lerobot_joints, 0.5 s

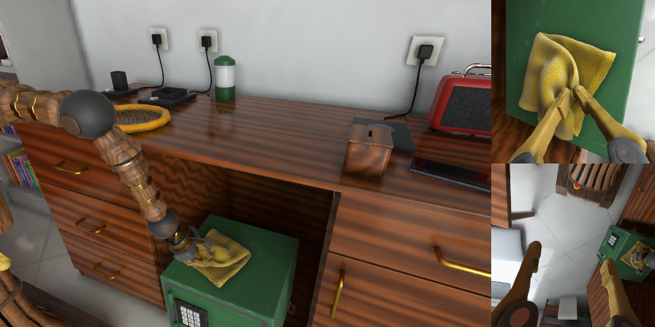R joints 118 20 74 99 115 81 -107, 427 -46 758, 0 0 -100, 0 100 0, 100. L joints 98 1 -10 85 -114 -15 -51, 508 381 413, 29 39 -87, 34 -89 -29, 4. Torso joints 100. Camera 821 -99 1043, -32 82 -48, 93 37 1
{"right_j1.pos": 118.2, "right_j2.pos": 19.7, "right_j3.pos": 73.9, "right_j4.pos": 98.8, "right_j5.pos": 114.6, "right_j6.pos": 80.8, "right_j7.pos": -106.7, "right_grip.pos": 100, "left_j1.pos": 97.9, "left_j2.pos": 1.1, "left_j3.pos": -9.6, "left_j4.pos": 84.8, "left_j5.pos": -113.7, "left_j6.pos": -14.7, "left_j7.pos": -51.2, "left_grip.pos": 4, "t1.pos": 99.8}

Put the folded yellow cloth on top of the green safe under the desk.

{"right_j1.pos": 118.2, "right_j2.pos": 19.7, "right_j3.pos": 73.9, "right_j4.pos": 98.8, "right_j5.pos": 114.6, "right_j6.pos": 80.7, "right_j7.pos": -106.7, "right_grip.pos": 100, "left_j1.pos": 99.9, "left_j2.pos": -0.2, "left_j3.pos": -10.6, "left_j4.pos": 86.4, "left_j5.pos": -111.6, "left_j6.pos": -13.5, "left_j7.pos": -52.3, "left_grip.pos": 0, "t1.pos": 99.8}
